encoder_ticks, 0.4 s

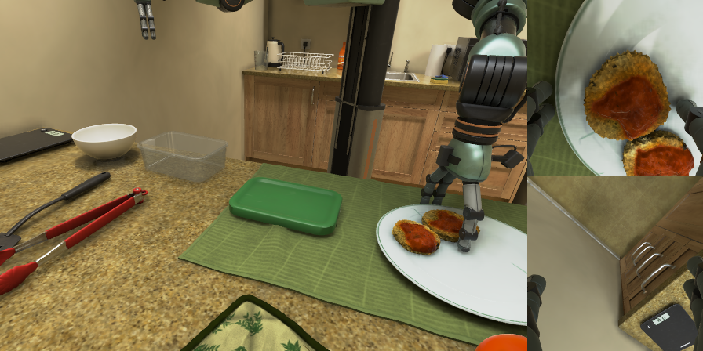R joints 57 0 58 0 -116 -90, 657 -237 289, 0 0 -100, 0 100 0, 126, tips 0 -75 146, 12 74 147, -12 74 147. L joints -8 60 53 70 -65 -155, 297 702 25, 0 1 -100, 51 86 1, 115, tips 0 67 145, 12 -65 147, -12 -65 147. Torso joints 923. Camera 789 971 320, -39 -81 -44, -90 43 2
2702,2049,2711,2049,732,1024,126,0,-75,146,12,74,147,-12,74,147,1953,2731,2655,2843,1305,284,115,0,67,145,12,-65,147,-12,-65,147,923

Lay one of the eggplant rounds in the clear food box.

2702,2049,2711,2049,732,1024,126,0,-75,146,12,74,147,-12,74,147,1924,2741,2681,2858,1317,299,104,0,60,146,12,-61,148,-12,-61,148,923
